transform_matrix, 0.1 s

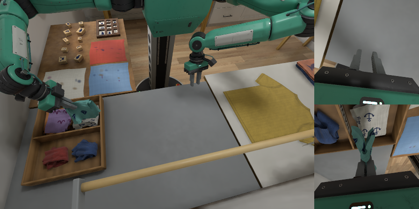R 435 -536 180, -2 42 -91, -100 -3 0, 3. L 388 48 127, 33 5 -94, 18 -98 1, 26. Base. Camera 826 -283 719, -50 15 -85, 24 97 3
right matrix: 0.029 -0.999 -0.018 0.435 -0.906 -0.034 0.422 -0.536 -0.423 0.004 -0.906 0.180; gripper: 0.003
left matrix: 0.926 0.180 0.331 0.388 0.173 -0.984 0.051 0.048 0.335 0.011 -0.942 0.127; gripper: 0.026
base: 0.000 0.000 0.000

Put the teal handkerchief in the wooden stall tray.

right matrix: -0.002 -1.000 -0.001 0.432 -0.909 0.001 0.416 -0.555 -0.416 0.002 -0.909 0.166; gripper: 0.002
left matrix: 0.926 0.180 0.331 0.388 0.174 -0.984 0.050 0.048 0.335 0.011 -0.942 0.126
